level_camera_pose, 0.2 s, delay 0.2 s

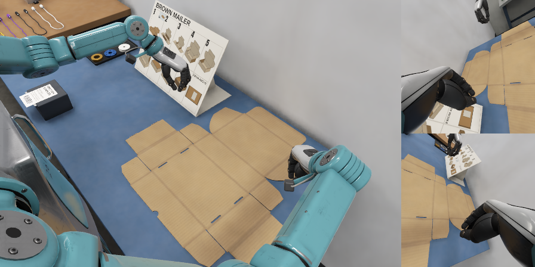R 236 622 429, 0 100 5, -1 -5 100, 2, tips 15 39 125, 21 56 125, 4 56 125. L -74 621 785, 5 100 -1, -99 5 15, 2, tips 15 -38 124, 21 -55 126, 4 -55 126. Base. Camera 1597, 0 73 68, 100 0 0
R559656357500600505499495600002t500500500i500500500m500500500 L482655446505600499401505515002t500500500i500500500m500500500 B500500500

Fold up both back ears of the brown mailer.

R559665357500600505499495600002i500499499m499500500 L482664446505600499401505515002m500499500
